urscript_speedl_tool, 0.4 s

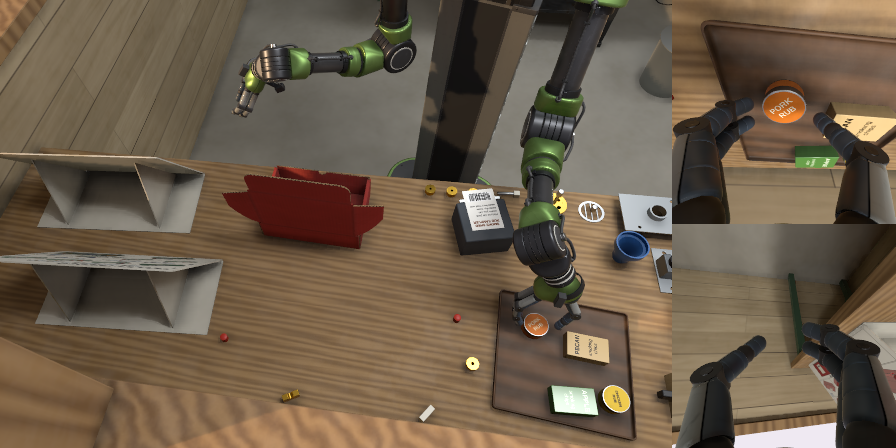R -321 974 979, -58 81 -7, 10 -1 -99, 39, tips 0 -29 146, 12 28 147, -12 28 146. L 399 1007 339, -6 96 -26, 97 0 -24, 65, tips 0 42 146, 12 -41 146, -12 -40 147. Base. Camera 1057, -4 86 51, 100 4 0

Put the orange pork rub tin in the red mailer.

speedl(in_tool([0.000, 0.000, 0.000, 0.00, 0.00, 0.00]), a=5) # right
rq_move(177) # right
set_thumb([0.000, 0.000, 0.000]) # right
set_index([0.000, 0.000, 0.000]) # right
set_middle([0.000, 0.000, 0.000]) # right
speedl(in_tool([0.011, 0.002, 0.038, 0.00, 0.00, 0.00]), a=5) # left
rq_move(121) # left
set_thumb([0.000, 0.000, 0.000]) # left
set_index([0.000, 0.000, 0.000]) # left
set_middle([0.000, 0.000, 0.000]) # left
set_base([0.000, 0.000, 0.000])
